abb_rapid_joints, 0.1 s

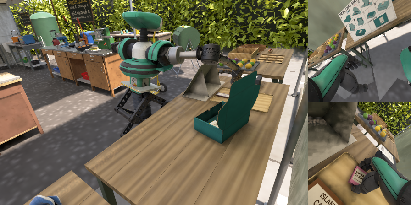R joints -46 104 25 86 131 -28 -44, 519 -456 25, 1 0 -100, 91 42 1, 67, tips 15 11 126, 21 95 126, 4 91 125, -13 96 122, -27 96 107. L joints 29 87 -22 126 104 -57 -28, 407 241 143, -1 -1 -100, -50 86 0, 62, tips 15 -9 124, 21 -85 125, 4 -85 125, -13 -86 122, -27 -88 109. Torso joints 215. Base. Camera -697 -1080 618, 52 72 -46, 77 -63 -9
T_ROB_R: MoveAbsJ [-45.9,104.4,25.0,86.5,130.6,-27.6,-43.8], vmax, fine, tool0;
T_ROB_R: g_MoveTo 66.8;
T_ROB_R: Set_thumb [15.0,11.4,126.3];
T_ROB_R: Set_index [20.8,95.1,125.7];
T_ROB_R: Set_middle [3.9,91.3,125.4];
T_ROB_R: Set_ring [-12.7,95.8,121.8];
T_ROB_R: Set_little [-27.3,96.0,106.6];
T_ROB_L: MoveAbsJ [29.4,87.3,-21.6,125.8,104.1,-57.2,-27.7], vmax, fine, tool0;
T_ROB_L: g_MoveTo 61.6;
T_ROB_L: Set_thumb [14.8,-8.6,124.3];
T_ROB_L: Set_index [20.8,-85.2,125.1];
T_ROB_L: Set_middle [3.9,-85.3,124.8];
T_ROB_L: Set_ring [-12.7,-86.4,122.0];
T_ROB_L: Set_little [-27.4,-87.9,109.2];
Set_torso [214.8];
Set_base [0.0,0.0,0.0];

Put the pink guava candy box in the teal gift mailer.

T_ROB_R: MoveAbsJ [-46.3,104.9,24.7,86.2,130.6,-27.9,-43.6], vmax, fine, tool0;
T_ROB_R: g_MoveTo 60.4;
T_ROB_R: Set_thumb [15.0,14.0,125.3];
T_ROB_R: Set_index [20.8,87.0,126.3];
T_ROB_R: Set_middle [3.9,88.9,125.4];
T_ROB_R: Set_ring [-12.7,92.9,121.8];
T_ROB_R: Set_little [-27.3,94.1,107.5];
T_ROB_L: MoveAbsJ [29.5,87.1,-21.5,125.8,103.9,-57.4,-27.5], vmax, fine, tool0;
T_ROB_L: g_MoveTo 62.0;
T_ROB_L: Set_thumb [14.8,-8.4,124.3];
T_ROB_L: Set_index [20.8,-85.3,125.1];
T_ROB_L: Set_middle [4.0,-85.5,124.8];
T_ROB_L: Set_ring [-12.7,-86.5,122.0];
Set_base [-0.2,0.0,0.0];
